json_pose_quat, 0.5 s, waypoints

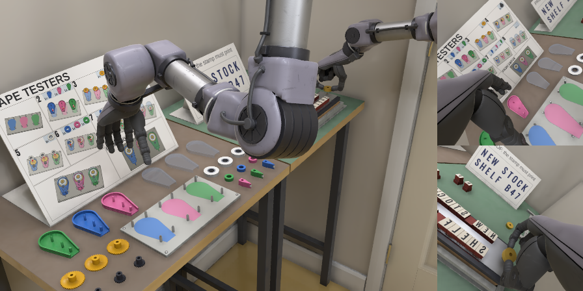R 347 -397 57, 0 0 -100, 98 18 0, 11, tips 15 27 108, 22 62 109, 5 45 63, -12 42 56, -28 40 51. L 338 334 167, -19 1 -98, -96 21 19, 96, tips 15 12 123, 26 -105 124, 5 -106 125, -16 -106 122, -40 -102 103. Base. Camera -419 839 708, 61 -60 -51, -71 -70 -2
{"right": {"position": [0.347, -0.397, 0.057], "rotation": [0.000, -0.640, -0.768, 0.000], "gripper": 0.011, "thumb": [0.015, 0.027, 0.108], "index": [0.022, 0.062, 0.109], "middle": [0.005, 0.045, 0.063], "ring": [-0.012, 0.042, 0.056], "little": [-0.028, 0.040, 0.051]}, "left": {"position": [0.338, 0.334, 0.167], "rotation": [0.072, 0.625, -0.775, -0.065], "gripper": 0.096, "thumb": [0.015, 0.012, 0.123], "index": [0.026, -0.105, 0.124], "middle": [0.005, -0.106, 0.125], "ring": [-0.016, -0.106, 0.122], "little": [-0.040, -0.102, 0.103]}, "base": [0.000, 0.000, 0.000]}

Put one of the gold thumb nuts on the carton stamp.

{"right": {"position": [0.347, -0.397, 0.047], "gripper": 0.000, "thumb": [0.016, 0.032, 0.106], "index": [0.022, 0.058, 0.107], "little": [-0.027, 0.039, 0.052]}}
